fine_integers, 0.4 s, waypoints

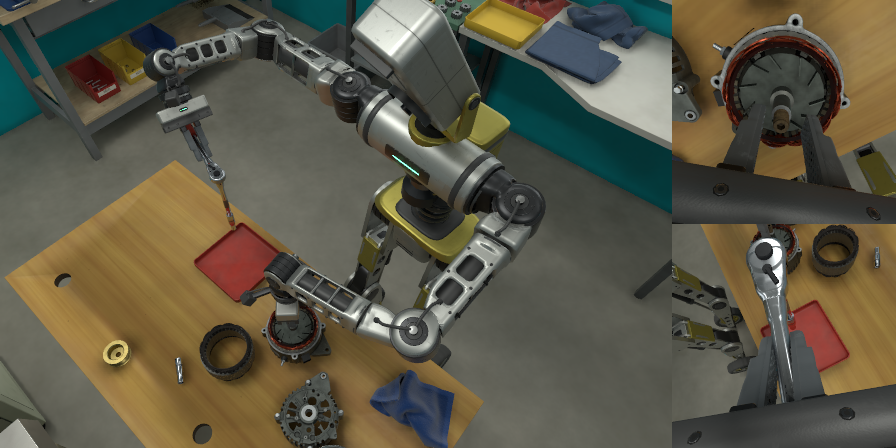R 367 -387 378, 11 64 -76, 98 -18 -1, 13. L 417 -33 142, 0 1 -100, -65 -76 0, 33. Base. Camera 655 383 1176, -39 -43 -82, -74 68 0
36735,-38704,37839,-19908,-16598,-7197,1282,41675,-3284,14225,-29432,10857,85,3251,0,0,0

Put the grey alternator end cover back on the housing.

36750,-38671,38003,-19894,-16585,-7216,0,42604,-1638,18195,-29459,10788,-609,3251,1,-4,-2
